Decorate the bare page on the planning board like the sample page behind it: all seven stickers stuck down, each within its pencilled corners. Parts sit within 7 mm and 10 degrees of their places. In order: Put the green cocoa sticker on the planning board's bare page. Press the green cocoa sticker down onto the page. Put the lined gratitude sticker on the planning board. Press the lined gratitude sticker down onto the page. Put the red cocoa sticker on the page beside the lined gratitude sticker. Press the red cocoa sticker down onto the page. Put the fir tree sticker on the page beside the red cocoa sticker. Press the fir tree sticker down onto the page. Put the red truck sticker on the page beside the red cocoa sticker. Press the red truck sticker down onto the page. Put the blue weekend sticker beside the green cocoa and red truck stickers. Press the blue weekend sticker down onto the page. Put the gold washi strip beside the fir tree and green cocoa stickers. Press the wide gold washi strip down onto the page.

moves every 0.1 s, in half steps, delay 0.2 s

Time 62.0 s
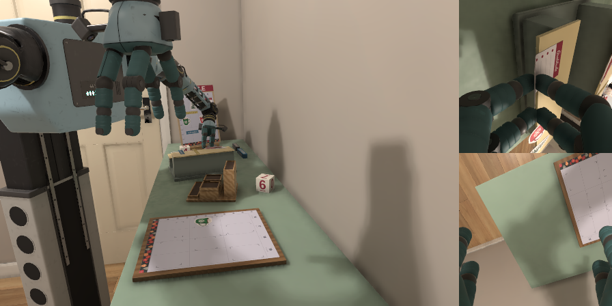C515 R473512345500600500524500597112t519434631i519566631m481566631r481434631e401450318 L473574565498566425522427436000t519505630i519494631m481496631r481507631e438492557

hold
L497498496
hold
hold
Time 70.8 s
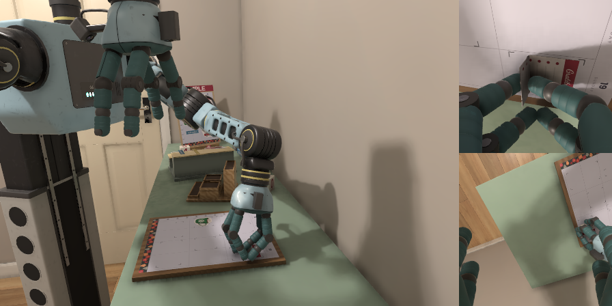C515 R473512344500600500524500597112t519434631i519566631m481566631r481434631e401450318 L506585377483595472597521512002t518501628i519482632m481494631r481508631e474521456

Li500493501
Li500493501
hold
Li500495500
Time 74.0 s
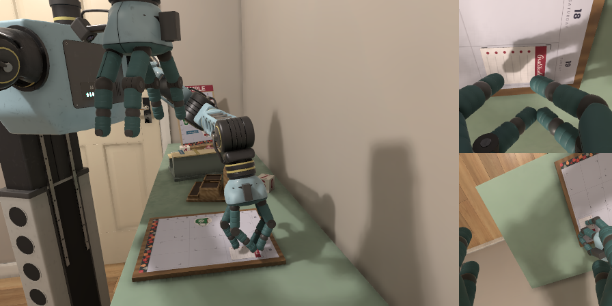C515 R473512344500600500524500597112t519434631i519566631m481566631r481434631e401450318 L510578377516596476598487513023t518503629i519464631m481494631r481508631e477523463

hold
L499498502
L498496504t501510502i500514501m500491500r500508500
L499480511t501523502i500509500m500478500r500519500
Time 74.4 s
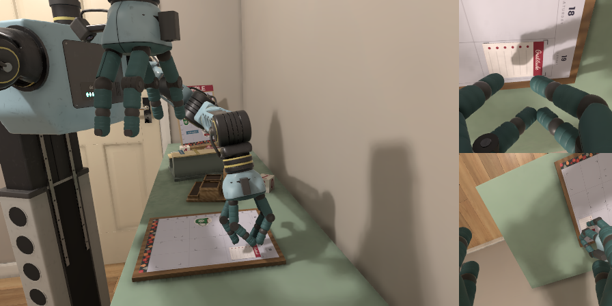C515 R473512344500600500524500597112t519434631i519566631m481566631r481434631e401450318 L510577377517596476598486513023t518503629i519464631m481494631r481508631e477523463

L499460524500502500500t501522501
L501438552500508500500t500515500
L502426583500512500500
L502428610500518500500r500502500
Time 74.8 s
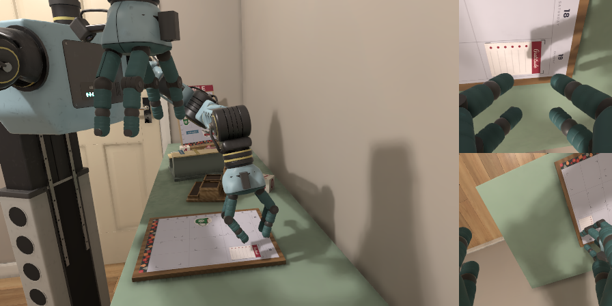C515 R473512344500600500524500597112t519434631i519566631m481566631r481434631e401450318 L510572380517596476598486511036t519525631i519473631m481475631r481525631e479522467

L501436630500520500500
L499448640502524501500e511502628
L494458644502526501500
L492466645502526501500
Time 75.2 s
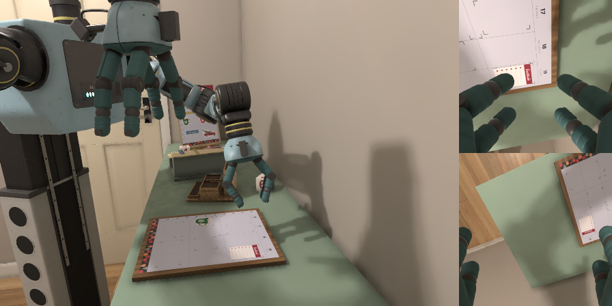C515 R473512344500600500524500597112t519434631i519566631m481566631r481434631e401450318 L511561399515595474599485501038t518527631i519473631m481473631r481527631e484522487

L489472646502528501500
L484478648502528501500
L479480648502530501500
L475484648500532500500
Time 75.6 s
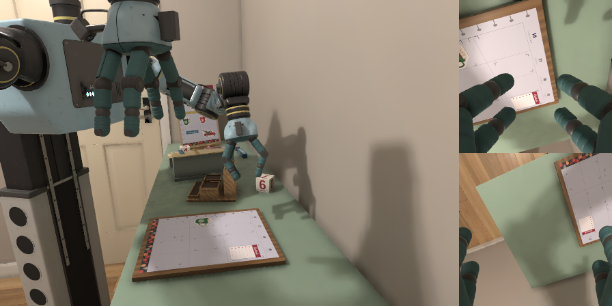C515 R473512344500600500524500597112t519434631i519566631m481566631r481434631e401450318 L509556422511595472598485486038t518527631i519473631m481472631r481527631e481521509

L472488649501532498500
L468490647499532497500
L465492645499532497500
L460494645497534496500
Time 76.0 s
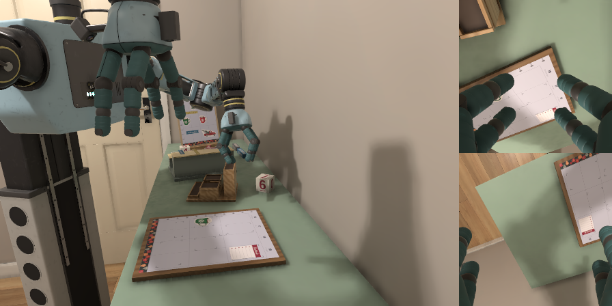C515 R473512344500600500524500597112t519434631i519566631m481566631r481434631e401450318 L505554446507595470594483469038t518527631i519473631m481472631r481527631e471515532

L458496644496534494500
L455498643495534493500
L453498642495534493500
L450500640493536492500
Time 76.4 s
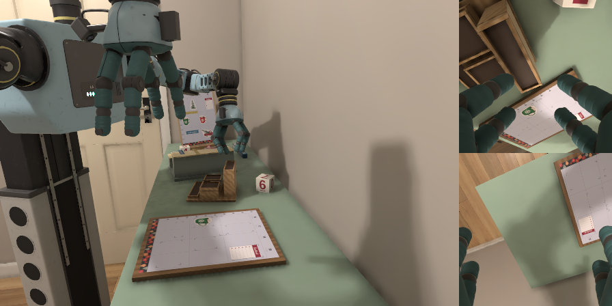C515 R473512344500600500524500597112t519434631i519566631m481566631r481434631e401450318 L499553469505594466586479453038t518527631i519473631m481472631r481527631e453498551

L448502639491534491500e380348517
L445502640487534489500e385376499
L445504640486532487500e392410489
L441506638485532486500e400442487
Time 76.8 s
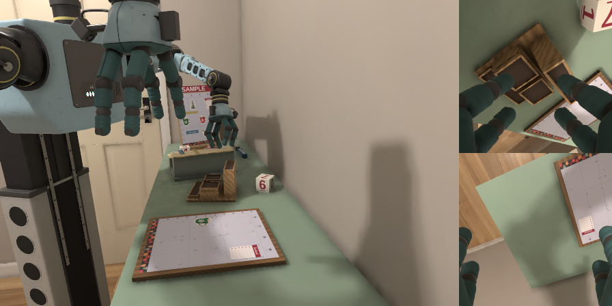C515 R473512344500600500524500597112t519434631i519566631m481566631r481434631e401450318 L490554492502592461574472438038t518527631i519473631m481472631r481527631e434472556

L441510636484532488500e411470490
L435510633481532489500
L432514631481534489500
L428516630478532489500
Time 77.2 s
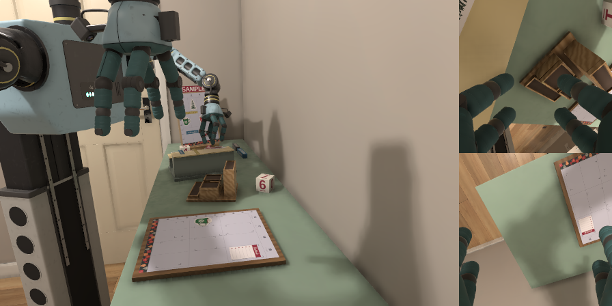C515 R473512344500600500524500597112t519434631i519566631m481566631r481434631e401450318 L481555514501588452559461430038t518527631i519473631m481472631r481527631e418464554

L426520629477532489500
L425522626476532490500
L422526624476532490500
L419530621475530492500
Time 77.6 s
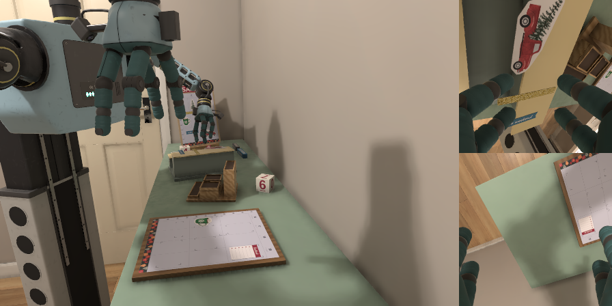C515 R473512344500600500524500597112t519434631i519566631m481566631r481434631e401450318 L469557535498581441544448427038t518527631i519473631m481472631r481527631e411467554

L416536617472528493500
L417544611474526494500
L420552599476524495500
L438556572479520497500
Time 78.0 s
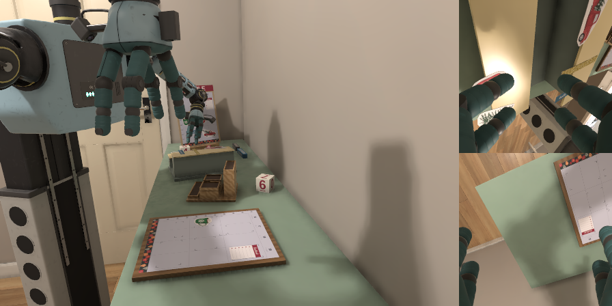C515 R473512345500600500524500597112t519434631i519566631m481566631r481434631e401450318 L456563555492571430530434431038t518527631i519473631m481472631r481527631e414475557

L458552544486516497500
L479538521
hold
hold
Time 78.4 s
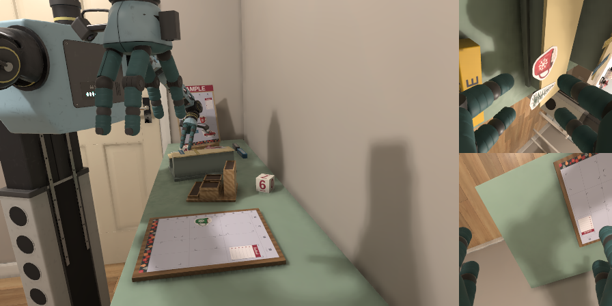C515 R473511345500600500524500597112t519434631i519566631m481566631r481434631e401450318 L448571564488563423522427436038t518527631i519473631m481472631r481527631e424485559

hold
hold
hold
hold
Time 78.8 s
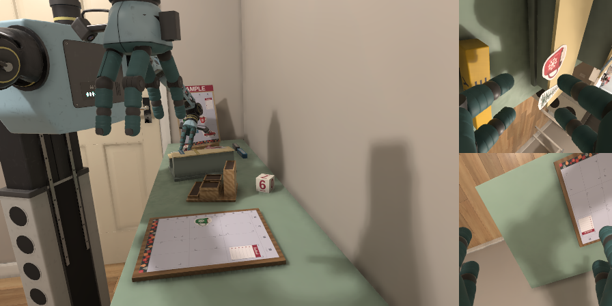C515 R473512345500600500524500597112t519434631i519566631m481566631r481434631e401450318 L448572565486563424522427435038t518527631i519473631m481472631r481527631e425486559

hold
L497498496
hold
L497498496
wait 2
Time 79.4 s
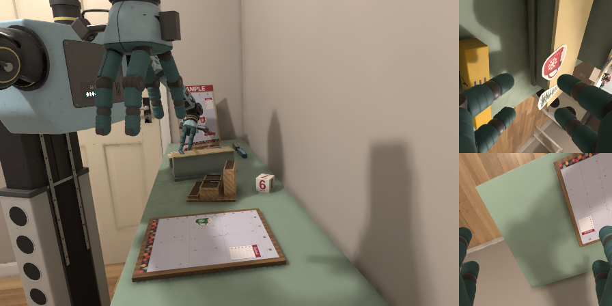C515 R473512345500600500524500597112t519434631i519566631m481566631r481434631e401450318 L448572564486563424522427435038t518527631i519473631m481472631r481527631e425485559

L502508481t500495500i500505500m500505500r500495500
L509514464e491498500
L510516456t500495500i500505500m500505500r500495500e487498500
L510510461t500495500i500505500m500506500r500495500
L507506472500498500500t500495500i500505500m500505500r500495500
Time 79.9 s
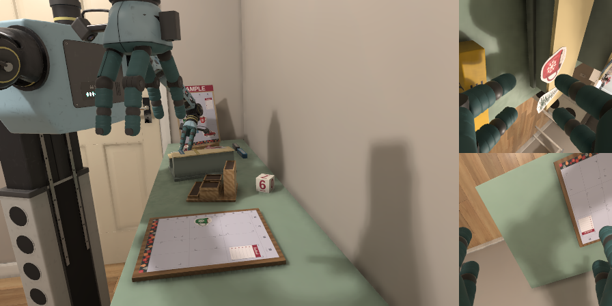C515 R473512345500600500524500597112t519434631i519566631m481566631r481434631e401450318 L448574561486563424522427435030t518523631i519476631m481476631r481523631e424485559

Lt500495500i500505500m500505500r500495500
L501500494t500495500i500505500m500505500r500495500
L499498497t500495500i500505500m500505500r500495500
L498494499t500495500i500505500m500505500r500495500
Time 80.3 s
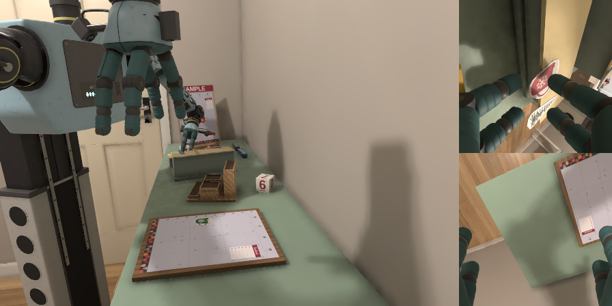C515 R473512345500600500524500597112t519434631i519566631m481566631r481434631e401450318 L450575557487563424522427435019t518517631i519482631m481482631r481518631e423485559

L496494498t500495500i500505500m500505500r500495500
L496492498t500495500i500505500m500505500r500495500
Lt500495500i500505500m500505500r500495500
L498494499t500495500i500505500m500505500r500495500
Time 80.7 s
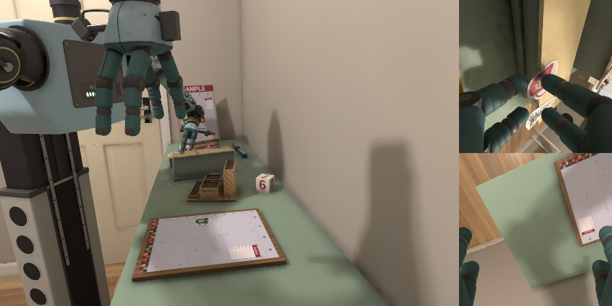C515 R473512345500600500524500597112t519434631i519566631m481566631r481434631e401450318 L450574557487563424522427435007t518511631i519487631m481487631r481512631e422484559

Lt500495500i500505500m500505500r500495500
Lt500498500r500497500
Lt500496498i500507497m500506497r500494497
Lt500492496i500513494m500511494r500489494
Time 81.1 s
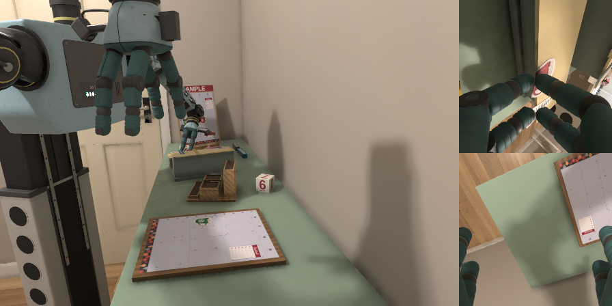C515 R473512345500600500524500597112t519434631i519566631m481566631r481434631e401450318 L450574557487563424522427435000t518506632i519492632m481493631r481507631e422484558

Lt500490494i500516491m500515491r500485492
Lm500514492
Lt500490495i500517491m500515492r500485492
Li500516492m500515493
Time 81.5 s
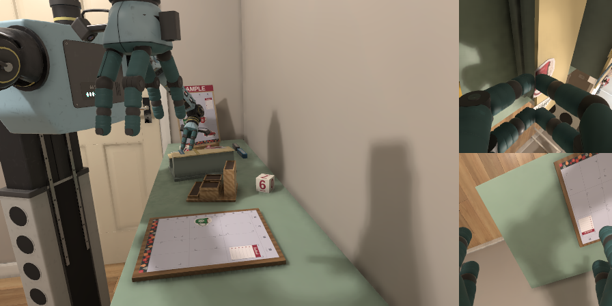C515 R473512345500600500524500597112t519434631i519566631m481566631r481434631e401450318 L450574556487563424522427435000t518505630i519493631m481495630r481506630e422484558

Lr500485493
L497490501
L497476501
L504456497
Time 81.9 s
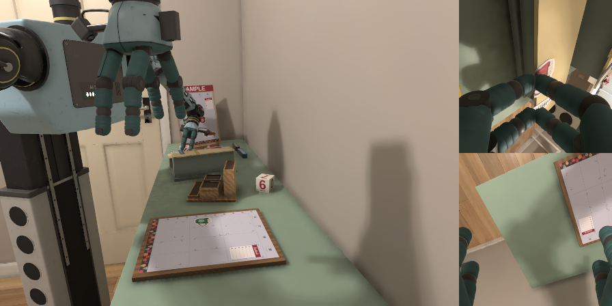C515 R473512345500600500524500597112t519434631i519566631m481566631r481434631e401450318 L450574556487563424522427435000t518505630i519493631m481495630r481505630e422484558

L512436490502498501500
L528422474506494501500
L548414452510488503500
L568414433513484504500
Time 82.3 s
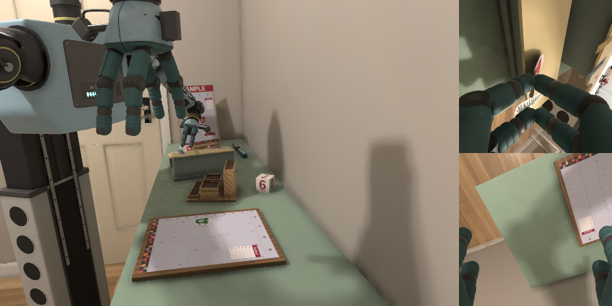C515 R473511345500600500524500597112t519434631i519566631m481566631r481434631e401450318 L451567556487564424523428435000t518504630i519493631m481494631r481505631e417479558

L580418419516480508500
L585428408516476508500
L587436400515474510500e487470489
L585444395515474510500t500492496i500517491e495478493
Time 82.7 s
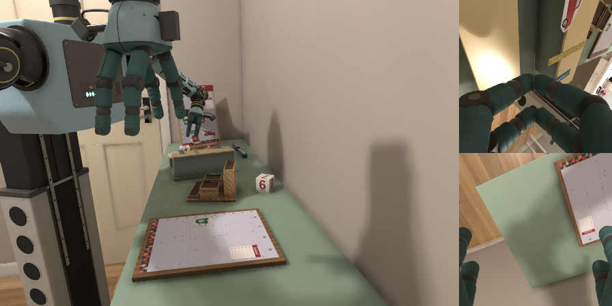C515 R473512345500600500524500597112t519434631i519566631m481566631r481434631e401450318 L462554545491570429531434431000t518504630i519493631m481494631r481505631e411470555

L582450391515472510500
L580456386515472510500
L579462383514470509500
L578468378511468510500
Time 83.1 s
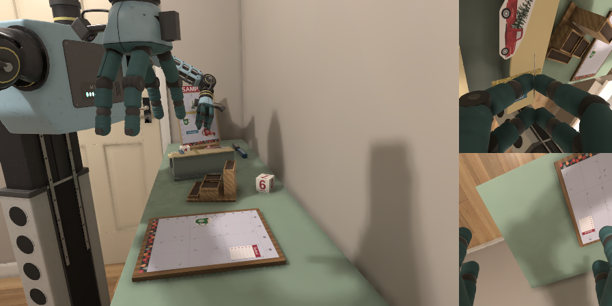C515 R473512345500600500524500597112t519434631i519566631m481566631r481434631e401450318 L476545529497577436545444430000t518504630i519493631m481494631r481505631e412467554

L572474375511468510500
L568478371509468509500
L564484369507468508500
L559490366505466507500
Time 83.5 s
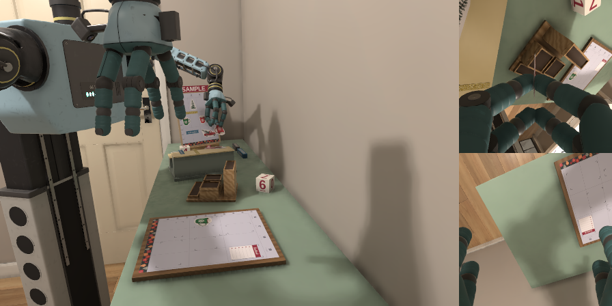C515 R473512344500600500524500597112t519434631i519566631m481566631r481434631e401450318 L489540509502582442559453435000t518504630i519493631m481494631r481505631e420466555

L553496364505466507500
L548500361505466507500
L542506358504466506500
L538510358502464505500
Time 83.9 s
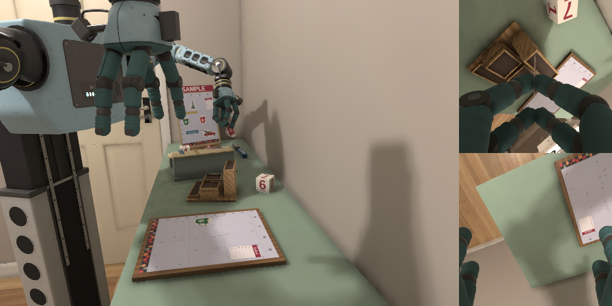C515 R473512344500600500524500597112t519434631i519566631m481566631r481434631e401450318 L499539488507585448573459444000t518504630i519493631m481494631r481505631e435472556

L533516358500464504500e616676459
L527520358501462503500
L521526357501464503500
L511530354500464500500
